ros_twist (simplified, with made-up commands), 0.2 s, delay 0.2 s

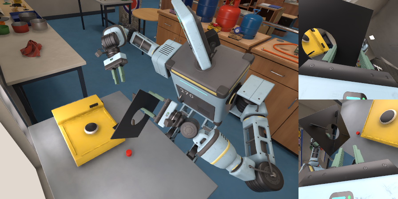R 451 -248 308, 30 71 -64, 40 -70 -59, 30. L 457 -54 312, 22 -96 16, -68 -3 74, 64. Base. Camera 860 307 792, -57 -49 -66, -70 71 8

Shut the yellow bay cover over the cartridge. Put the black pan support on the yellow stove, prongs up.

right_twist: {linear: {x: -0.057, y: 0.077, z: 0.094}, angular: {x: 0.65, y: 0.34, z: -0.35}}
right_gripper: {position: 0.030}
left_twist: {linear: {x: -0.027, y: -0.048, z: 0.101}, angular: {x: -0.78, y: -0.29, z: -0.10}}
left_gripper: {position: 0.055}
cmd_vel: {linear: {x: 0.000, y: 0.000}, angular: {z: 0.00}}
